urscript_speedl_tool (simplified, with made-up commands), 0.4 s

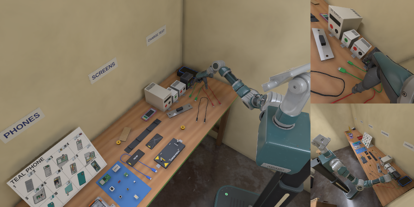R 248 1133 1238, -6 99 -9, -90 -1 44, 63, tips 15 -6 125, 15 99 126, 6 44 74, -10 40 66, -22 38 60. Base. Camera 1226, -5 72 69, 100 7 0

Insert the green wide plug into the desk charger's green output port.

speedl(in_tool([-0.004, -0.001, 0.035, 0.00, 0.00, 0.00]), a=5)
rq_move(164)
set_thumb([0.001, 0.034, -0.036])
set_index([0.000, -0.041, -0.045])
set_middle([0.000, 0.000, 0.000])
set_ring([0.000, 0.000, 0.000])
set_little([0.000, 0.000, 0.000])
set_base([0.000, 0.000, 0.000])
